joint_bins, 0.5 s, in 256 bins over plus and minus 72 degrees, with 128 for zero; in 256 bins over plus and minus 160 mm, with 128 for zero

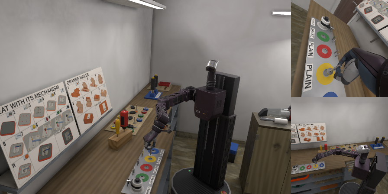R joints 85 3 -86 55 52 -70 61, 664 40 83, 0 0 -100, 100 -7 0, 0, tips 15 29 90, 16 44 92, 5 37 54, -8 36 48, -18 35 44. Torso joints 557. Base. Camera 1469 925 817, -61 -72 -32, -77 64 4

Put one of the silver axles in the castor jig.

125 127 127 126 126 131 129 0 128 129 127 128 128 128 128 128 128 128 128 128 128 128 128 128 128 128 128
